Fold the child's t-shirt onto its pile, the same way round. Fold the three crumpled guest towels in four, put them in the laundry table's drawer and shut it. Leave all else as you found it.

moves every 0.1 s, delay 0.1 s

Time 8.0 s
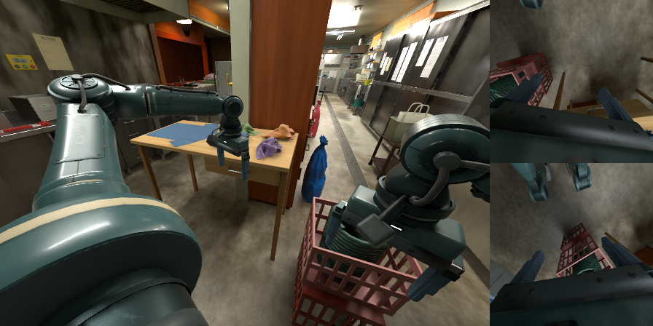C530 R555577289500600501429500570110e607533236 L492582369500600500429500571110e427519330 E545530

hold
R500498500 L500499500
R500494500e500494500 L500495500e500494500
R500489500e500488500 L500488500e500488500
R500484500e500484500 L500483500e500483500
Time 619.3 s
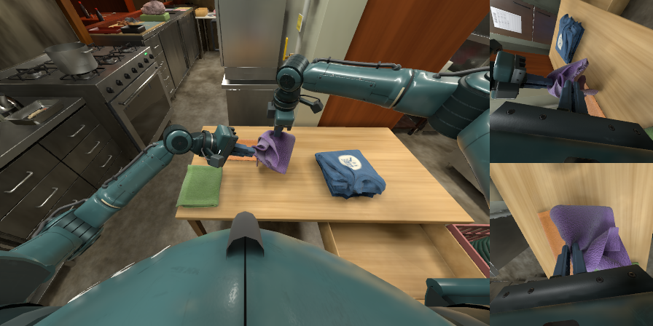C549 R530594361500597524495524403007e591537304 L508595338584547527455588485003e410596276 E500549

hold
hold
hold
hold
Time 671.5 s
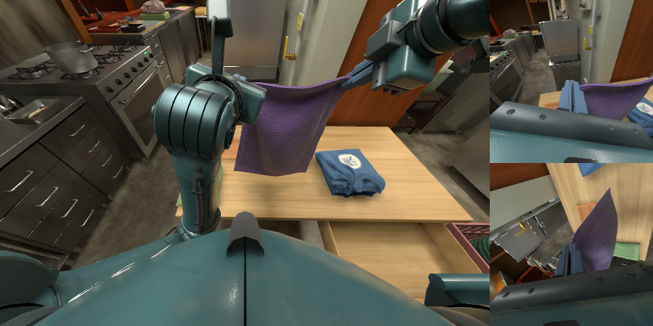C549 R555541334484573566486565425003e626534272 L499540334515522596593529479003e475601273 E500549

B451500500
B446500500
B446500499
B451500499
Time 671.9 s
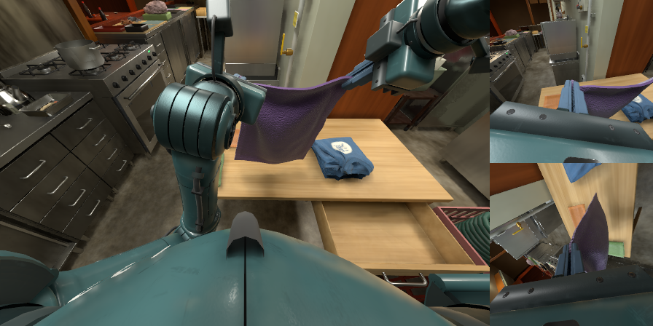C549 R555540334484573567486565425003e626534273 L499540334515521597593529479003e475601274 E500549

B460500500
B473500500
B489500500
hold
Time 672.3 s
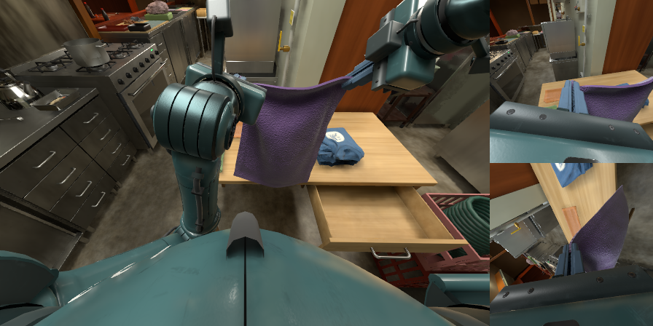C549 R555540334484573567486565426003e626534274 L499540334515521597593529479003e475601275 E500549

hold
hold
hold
hold
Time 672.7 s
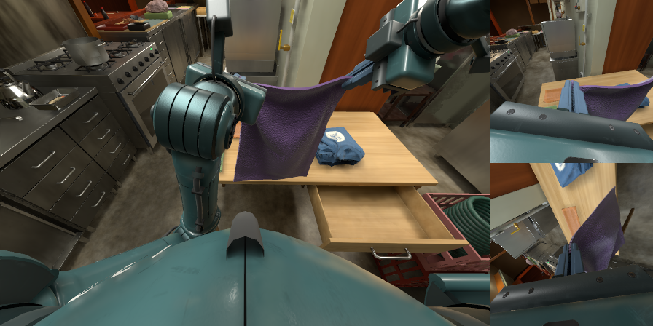C549 R555540334484573567486565425003e626534273 L499540334515521597593529479003e475601274 E500549

hold
hold
hold
hold
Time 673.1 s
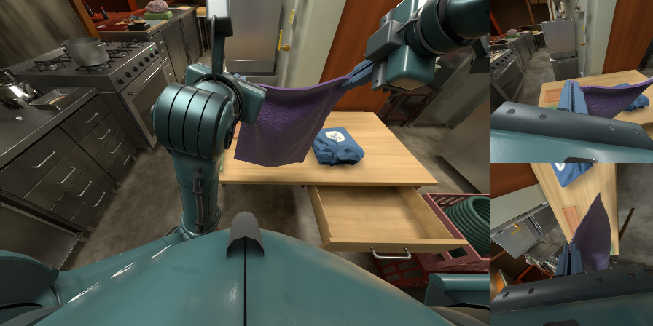C549 R555540334484573567486565425003e626534273 L499540334515521597593529479003e475601274 E500549

hold
hold
hold
hold
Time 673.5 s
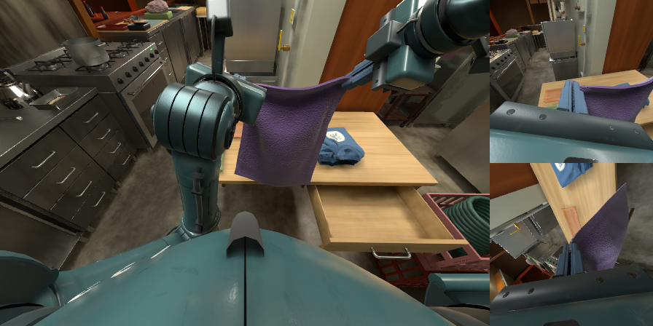C549 R555540334484573567486565425003e626534273 L499540334515521597593529479003e475601274 E500549

hold
hold
hold
hold
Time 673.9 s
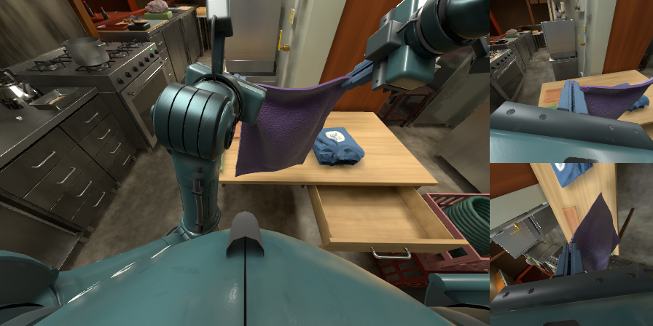C549 R555540334484573567486565425003e626534273 L499540334515521597593529479003e475601274 E500549

hold
hold
hold
hold
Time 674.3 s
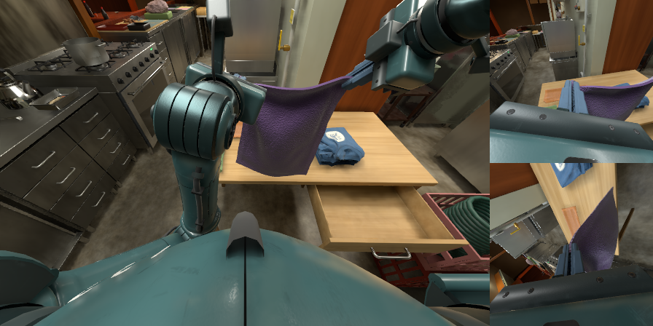C549 R555540334484573567486565425003e626534273 L499540334515521597593529479003e475601274 E500549

hold
hold
hold
hold
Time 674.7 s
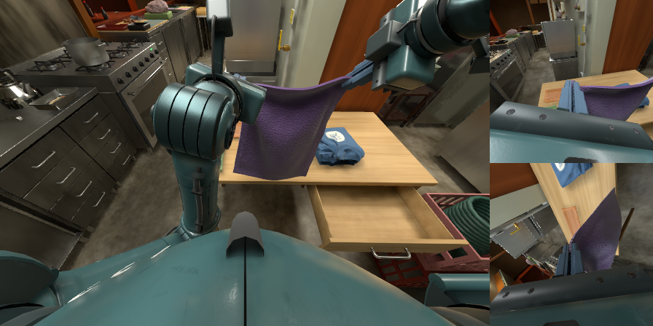C549 R555540334484573567486565425003e626534273 L499540334515521597593529479003e475601274 E500549

hold
hold
hold
hold
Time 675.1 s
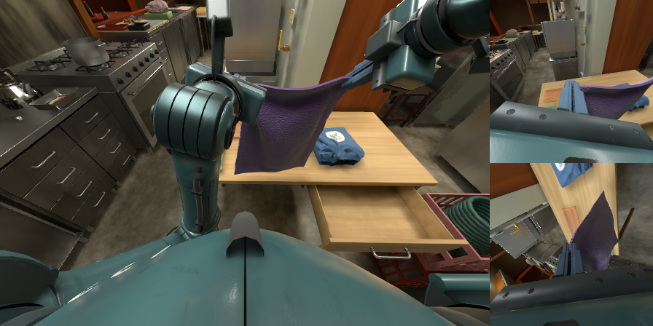C549 R555540334484573567486565425003e626534273 L499540334515521597593529479003e475601274 E500549

hold
hold
hold
hold
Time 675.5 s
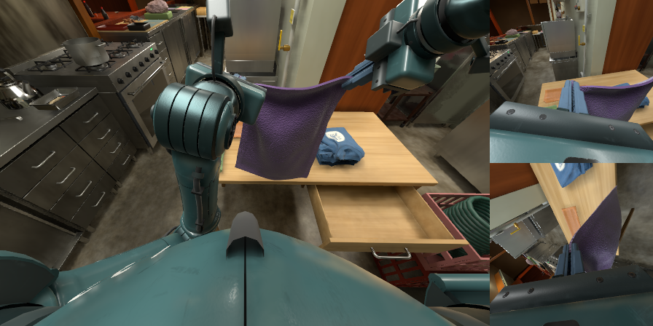C549 R555540334484573567486565425003e626534273 L499540334515521597593529479003e475601274 E500549

hold
hold
hold
hold
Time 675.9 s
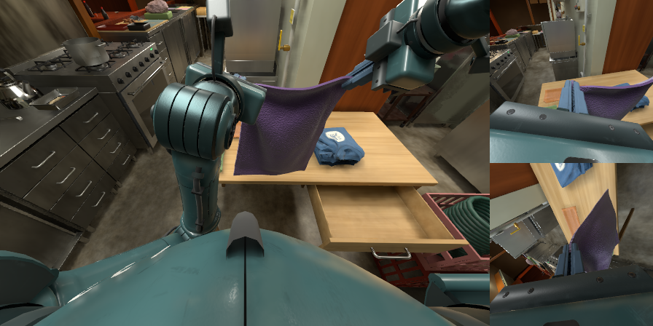C549 R555540334484573567486565425003e626534273 L499540334515521597593529479003e475601274 E500549

hold
hold
R500501500498500500500 L498504501500500502500
R501502500496499500500 L497508503500501504500
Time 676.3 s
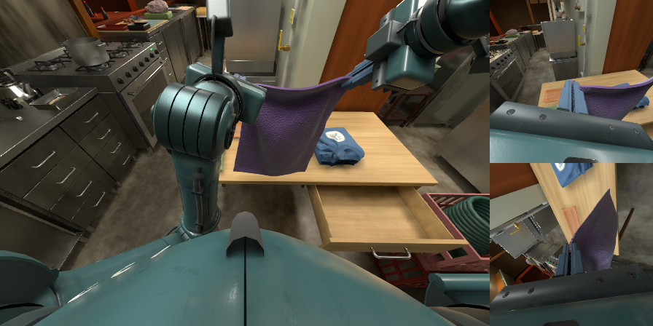C549 R555540334484574566486564425003e626534273 L499541334515522597593530479003e474602274 E500549

R501503501495498500500 L496510505499502504500
R501504501495499500500 L496511506499502505500
R501505501494499500500 L497511507499501506500
R501506501494498500500 L497512508499501506500
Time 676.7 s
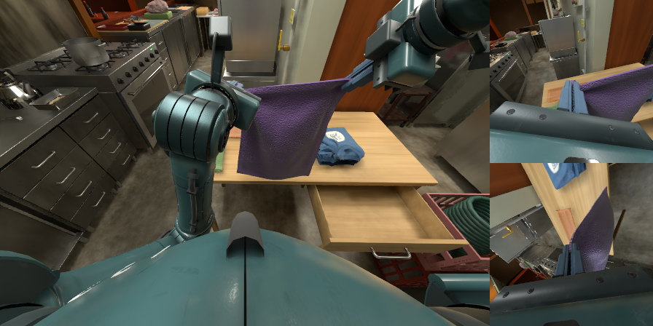C549 R555542335483579559488558419003e625534275 L498545337515524596590537476003e470604273 E500549

R501507502493498500500 L497513509499502507500
R501508503493499500500 L497513510499502507500e485504502
R501509505494499500500 L498514512499502506500
R501511508496499499500 L499514514499502504500
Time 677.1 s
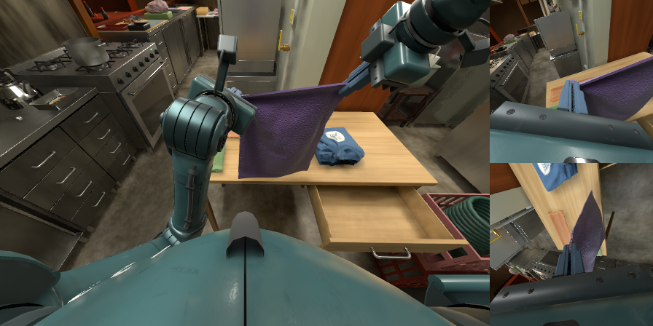C549 R556546336481584550490549414003e624535276 L497551341516527595585545473003e465606273 E500549

R501513514498500499500 L499514517498501503500
R501514519499500500500 L498514519497501502500
R501515522499500500500 L499515521497502502500
R501515524498500500500 L499515522498502502500e490500504
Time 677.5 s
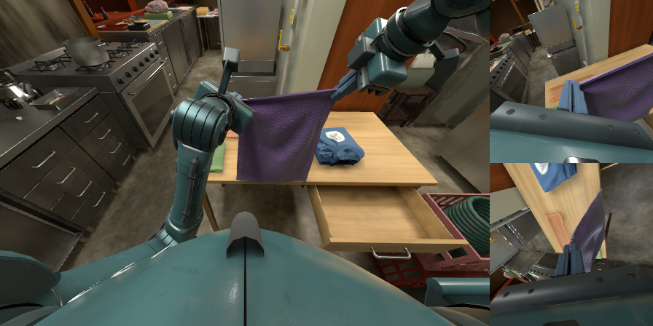C549 R555552344482586548490547412003e622537280 L497557349518531593583546469003e462607273 E500549

R502515523499500500500 L499515522498502502500e489499505
R501515522501500500500 L498516522497502502500
R501515522502501500500 L499516522497502503500
R501516522 L499516522497503503500e501498503
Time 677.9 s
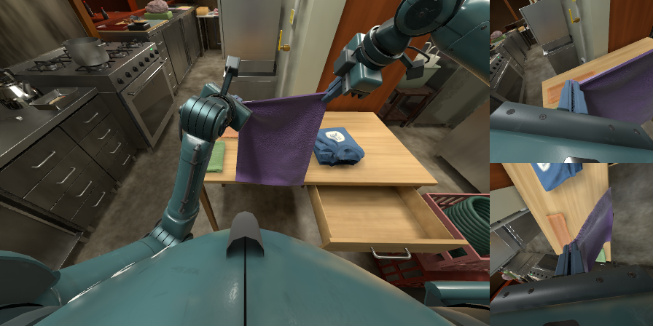C549 R555559354482586548490547412003e619540283 L497564359520535591580547464003e459606275 E500549

R501516522502500500500 L499516522496503502500e507498501
R502516521 L499516522496503502500e504497503
R502516520502501500500 L499517521497503503500
R501517521503501500500 L499518521498503503500
